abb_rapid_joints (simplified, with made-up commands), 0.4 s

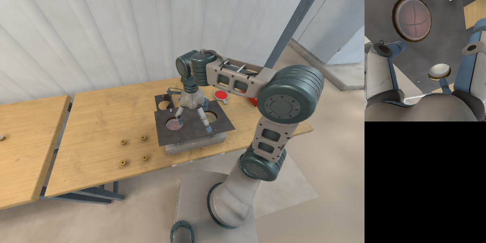R joints 32 -88 9 99 12 79 95, 404 170 179, -3 -12 -99, 64 -77 7, 125, tips 0 -72 158, 124 0 138, 0 72 158, -124 0 138. Torso joints 575. Base. Head 7 55. Camera 11 173 686, 56 7 -82, 13 -99 0
MoveAbsJ [31.9,-88.1,8.9,98.7,11.8,78.9,95.3], v10, fine, tool0;
g_MoveTo 124.6;
Set_thumb [0.0,-72.0,157.6];
Set_index [124.2,0.0,138.0];
Set_middle [0.0,71.6,157.6];
Set_ring [-123.9,0.0,138.3];
Set_torso [575.3];
Set_base [0.0,0.0,0.0];
Set_head [7.5,55.3];

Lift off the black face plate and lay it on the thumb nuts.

MoveAbsJ [33.6,-78.5,13.4,94.5,-14.5,78.1,127.6], v100, fine, tool0;
g_MoveTo 125.0;
Set_thumb [0.0,-72.2,157.6];
Set_index [124.3,0.0,138.3];
Set_middle [0.0,71.9,157.5];
Set_ring [-124.1,0.0,138.0];
Set_base [0.1,0.0,0.0];
Set_head [7.4,55.3];
